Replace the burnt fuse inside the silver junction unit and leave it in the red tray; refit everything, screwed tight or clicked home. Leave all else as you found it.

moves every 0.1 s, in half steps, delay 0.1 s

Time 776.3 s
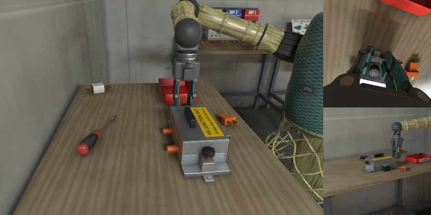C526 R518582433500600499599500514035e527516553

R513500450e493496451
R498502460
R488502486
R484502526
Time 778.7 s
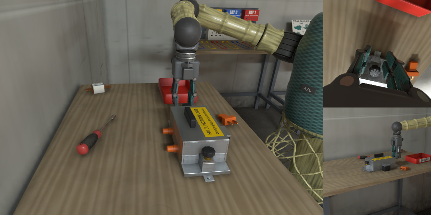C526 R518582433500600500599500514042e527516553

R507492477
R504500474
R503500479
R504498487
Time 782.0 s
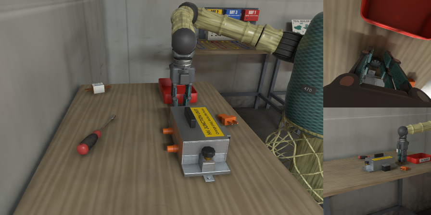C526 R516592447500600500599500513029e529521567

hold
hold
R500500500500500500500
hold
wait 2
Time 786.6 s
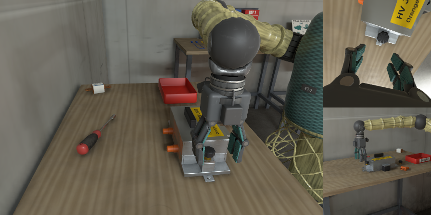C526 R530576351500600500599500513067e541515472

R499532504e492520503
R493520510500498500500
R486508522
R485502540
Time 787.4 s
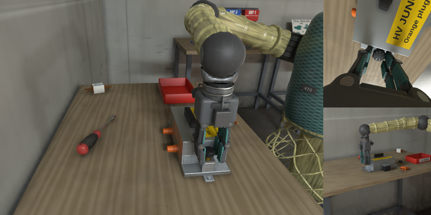C526 R528582362500600499599500514035e535517482

R517500448
R498498458
R483496482e506510481
R479496524e487506523
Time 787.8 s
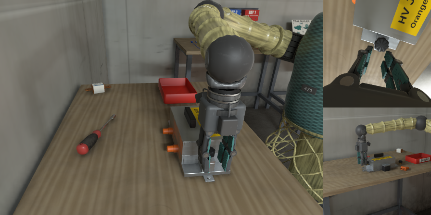C526 R529582354500600500599500514035e538517475

R488500549e479494551
R501502544e482492543
R512502519
R517504478
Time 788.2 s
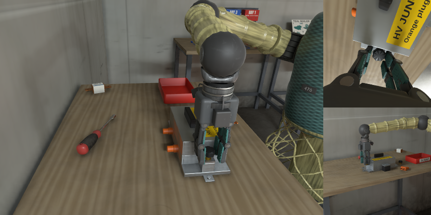C526 R528582361500600499599500514035e535517482

R516500450
R498498458
R485496484e505510483
R477496525e487506523
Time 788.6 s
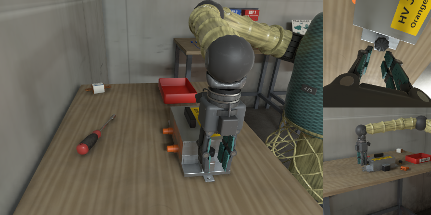C526 R529582354500600500599500514035e538517475

R487500550e477498549
R501502544
R512502516
R519504476
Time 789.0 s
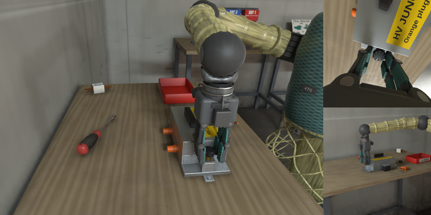C526 R528582361500600499599500514035e535517482

R516502450
R498498458
R484496485e503512484
R477496525
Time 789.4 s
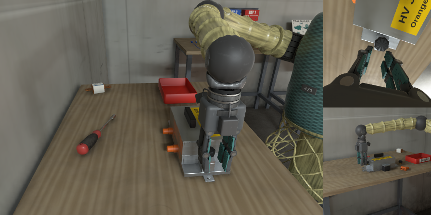C526 R529582354500600500599500514035e538517475

R487502550
R502502545
R512502519
R519504476e509506475
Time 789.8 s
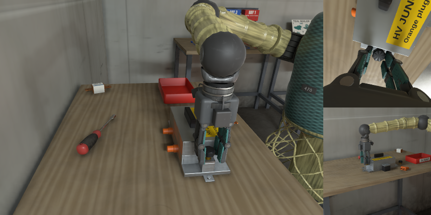C526 R528582362500600499599500514035e535516482

R514500448e519514449
R498498458
R484496485
R479498527
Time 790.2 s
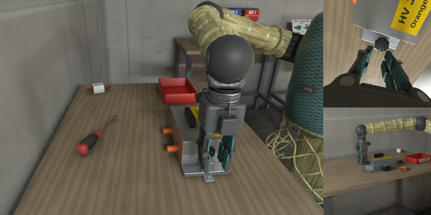C526 R529582354500600500599500514035e538518475

R488502549
R501502544e482494543
R512504516e492502517
R519504476
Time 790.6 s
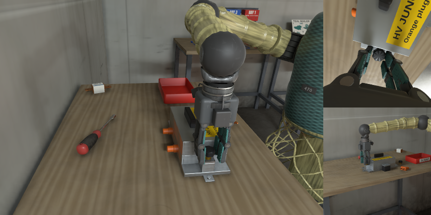C526 R528582361500600499599500514035e535517482

R516500450
R498498458
R481496485
R476496527e487502526
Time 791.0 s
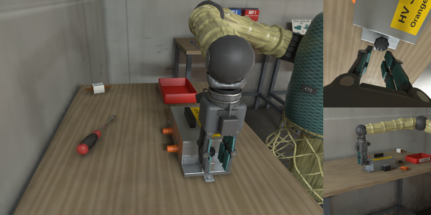C526 R529582354500600500599500514035e538517475

R489500552e476498551
R501500547
R511502518
R520502475
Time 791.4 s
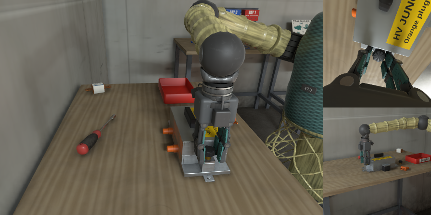C526 R528582362500600499599500514035e535517482

R517502448
R499498459e516512458
R479494487
R476496527
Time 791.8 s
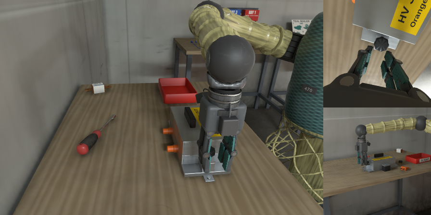C526 R529582354500600500599500514035e538518475

R490502550
R502502545e482494543
R511502518e492500517
R519504476e509504475
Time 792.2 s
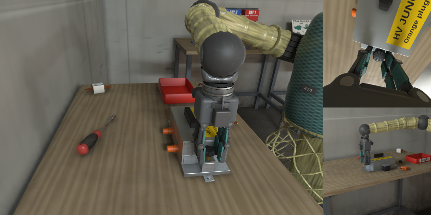C526 R528582362500600499599500514035e535517482

R516502450e521504449
R496498459e518508457
R484496485
R477498525
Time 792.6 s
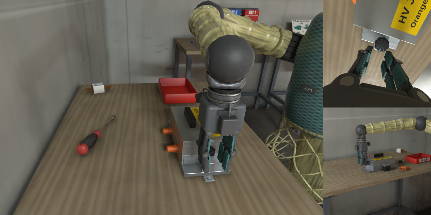C526 R529582354500600500599500514035e538518475

R489502552
R502502545e481494545
R512502516
R517502475
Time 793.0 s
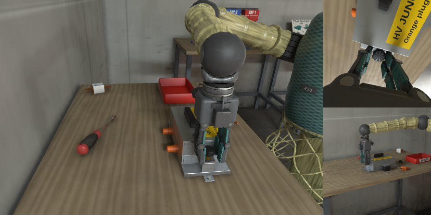C526 R528582362500600499599500514035e535517482

R516500450
R496498459
R482496481e506512481
R480496498
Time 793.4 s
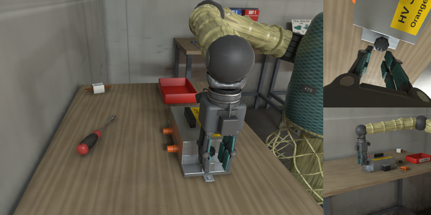C526 R529582354500600500599500514035e538517475

hold
hold
hold
hold
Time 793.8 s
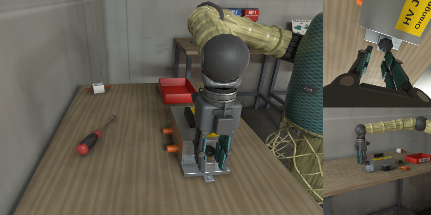C526 R528582354500600500599500514035e538518475

hold
R497500527
R497502551
R501502550
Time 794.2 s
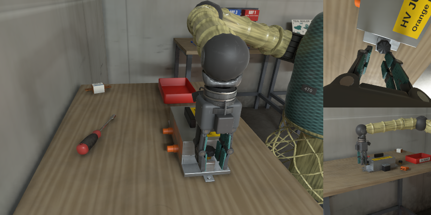C526 R529582357500600500599500514036e537518477

R511502521
R518502474e509506475
R516500447e520512448
R498498458e516512458
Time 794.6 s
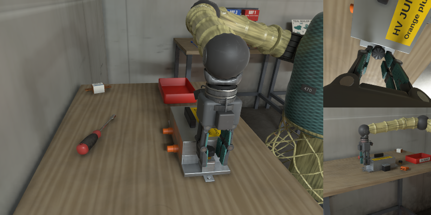C526 R530583358500600500599500514036e536517480

R481496488
R477496528
R490500550
R501502544
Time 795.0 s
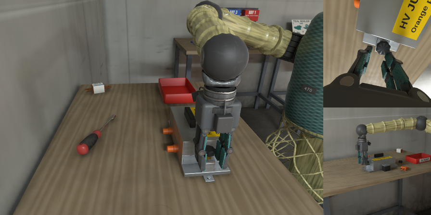C526 R528582357500600500599500514036e537518477

R511502518e494498516
R519502476e509506475
R516500450e520510448
R498498458
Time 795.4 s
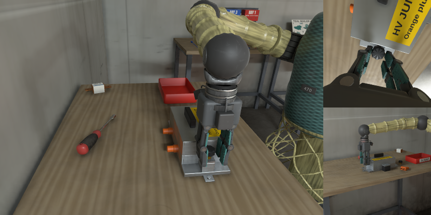C526 R530583358500600500599500514035e536517480

R484496485
R477498525
R487500550
R501502544e481496545
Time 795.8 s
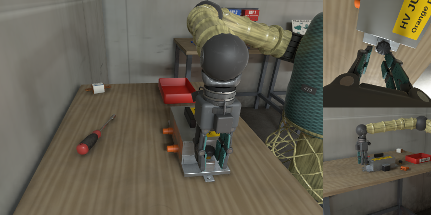C526 R528582357500600500599500514036e537518477

R512502519
R517502478
R516500450
R498498458
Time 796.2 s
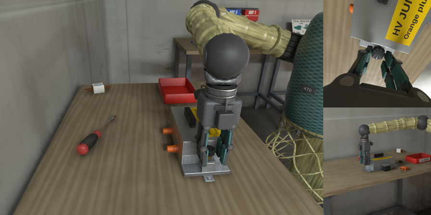C526 R530583358500600500599500514036e536517480

R484496485e505510483
R477496525e487504523
R487500550e477496552
R501502544
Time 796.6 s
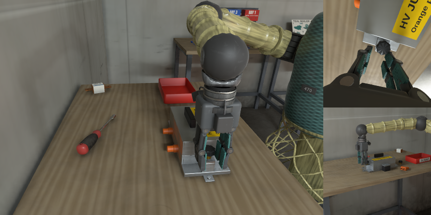C526 R528582357500600500599500514036e537518477

R514502518
R517504478
R516502450
R499498459e516512458
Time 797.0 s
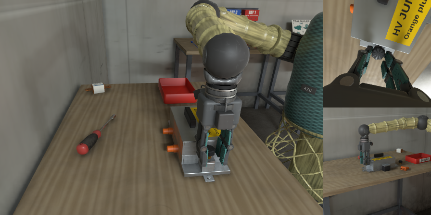C526 R530583358500600500599500514036e536516480

R484496485
R479496527
R490500550
R499502543
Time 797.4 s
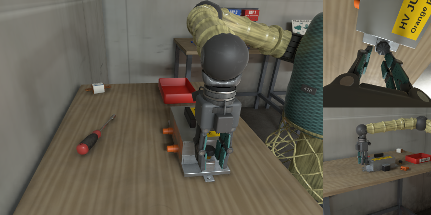C526 R528582357500600500599500514036e537518477

R508502518e492500515
R516502477e507508477
R514502448e520510448
R498498458
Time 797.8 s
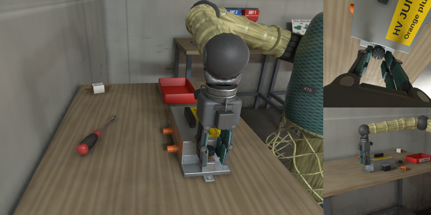C526 R530582358500600500599500514035e536517480

R484496488
R482498529
R491500551
R501502541e482496543
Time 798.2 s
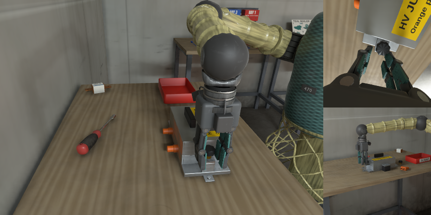C526 R528582358500600500599500514036e537517477

R508502515
R514502475
R513500450
R498498460
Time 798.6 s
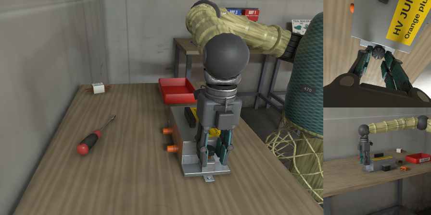C526 R530582358500600500599500514035e536517480

R484496488e504508487
R482496526e486506525
R490502550
R501504544
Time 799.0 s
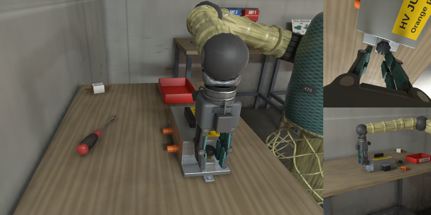C526 R528582357500600500599500514036e537518477

R508504518
R516502477
R514498448500500500507
R502490459e516506461
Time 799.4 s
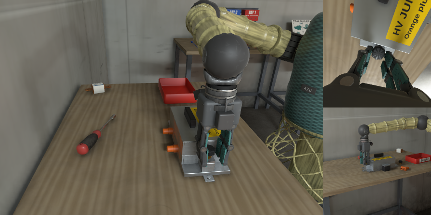C526 R530582358500600500599500514035e536517480

R494484486e506502484
R491486510500500500500e498496509
R497494521e491496522
R497500524
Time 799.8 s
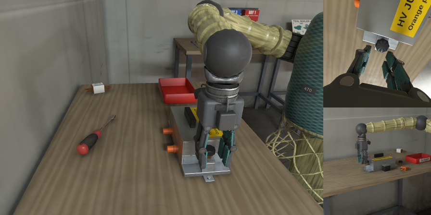C526 R529580356500600500599500514042e538517476

R496500523
R498500514
hold
hold
